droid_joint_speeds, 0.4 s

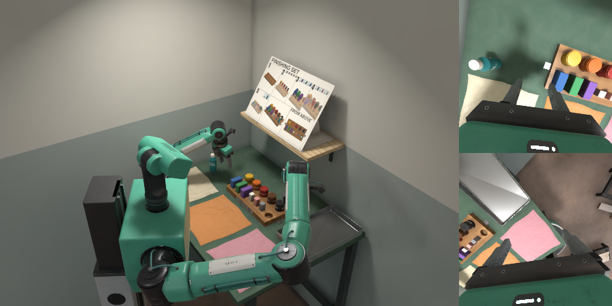R joints 106 9 -85 87 -74 98 -100, 534 68 266, 0 0 -100, 0 -100 0, 110. L joints -45 59 71 119 73 -109 34, 304 649 129, 16 12 -98, 60 -80 0, 56. Torso joints 542. Base. Camera 253 -1123 1321, 3 84 -54, 100 -5 -1

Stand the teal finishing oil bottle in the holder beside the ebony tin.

[0.00, 0.00, 0.00, 0.00, 0.00, 0.00, 0.00, 0.00, -0.05, -0.11, 0.28, -0.37, -0.08, -0.11, -0.50, 0.49, 0.000, 0.000, 0.000, 0.000]
